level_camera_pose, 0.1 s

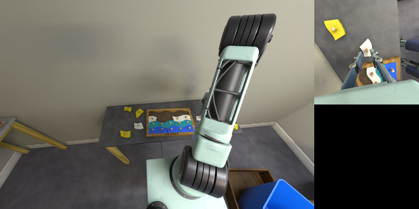R 343 670 447, 0 100 0, 7 0 -100, 28. Base. Camera 741, 0 78 62, 100 0 0
R586667362500600500507500400028 B500500500

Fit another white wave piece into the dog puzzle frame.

R586669362
